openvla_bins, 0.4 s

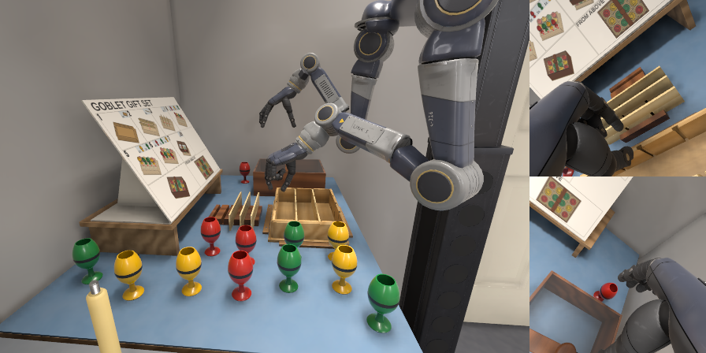R 50 -197 982, 1 95 31, -100 -2 9, 96, tips 15 -12 123, 21 106 124, 4 106 125, -13 107 122, -28 104 102. L 36 28 759, -12 95 30, 99 13 -1, 11, tips 15 -29 124, 15 -65 125, 7 -44 74, -10 -40 66, -21 -39 60. Base. Camera 364, -1 -95 -30

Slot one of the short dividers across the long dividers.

128 128 128 128 128 128 255 128 128 128 128 128 128 128 128 128 128 128 128 128 128 128 60 124 133 128 136 124 29 128 128 128 128 128 128 128 128 128 128 128 128 128 128 128 128 128 128
